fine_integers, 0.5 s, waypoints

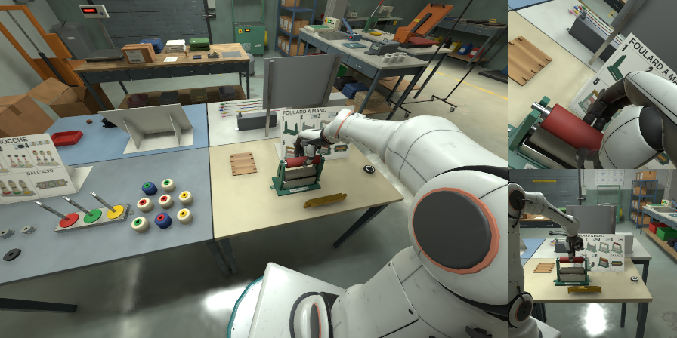R 605 148 1003, 0 0 -100, 86 51 0, 36, tips 22 38 176, 34 96 177, 10 96 178, -14 60 80, -31 59 73. Base. Camera 16 182 1542, 63 21 -74, 32 -95 0
60478,14764,100256,15475,27326,-72,3637,2198,3814,17611,3356,9576,17736,966,9586,17752,-1393,6027,7954,-3073,5910,7262,0,0,0

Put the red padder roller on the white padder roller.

60389,14710,97036,15616,27276,37,2156,2451,6852,16679,3188,8068,17334,869,7970,17137,-1412,6065,7897,-3016,5904,7273,2,-21,0
